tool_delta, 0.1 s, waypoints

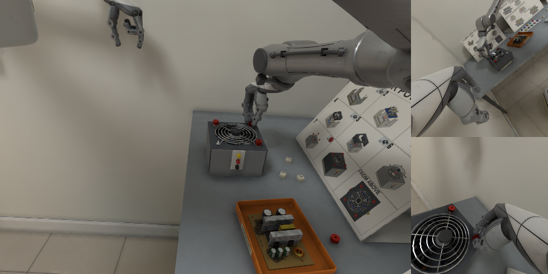R 158 327 677, -2 100 2, -35 -2 94, 9, tips 16 38 134, 26 62 135, 7 63 135, -11 45 64. L -226 166 831, 0 100 0, -100 0 9, 31, tips 13 -18 134, 16 -84 136, 7 -47 80, -11 -43 71. Base. Camera 438, 3 50 86, 100 -7 0

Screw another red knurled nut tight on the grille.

R502501502499498527491t500505498i499498499m500499499r500499500 L500500500500500500499t500500500i500500500m500500500r500500499 B501500500
